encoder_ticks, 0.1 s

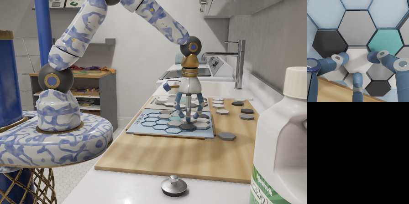R joints -16 27 0 103 0 50 -74, 501 130 50, 0 0 -100, 1 100 1, 36, tips 0 -25 146, 23 13 146, -24 13 146. Torso joints 586. Base. Camera 526 -784 328, -16 96 -24, 99 17 0
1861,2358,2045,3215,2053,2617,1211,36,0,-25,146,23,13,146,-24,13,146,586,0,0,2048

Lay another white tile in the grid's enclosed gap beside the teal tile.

1862,2363,2046,3217,2053,2608,1212,22,0,-7,137,-1,-1,133,2,-2,131,586,0,0,2048
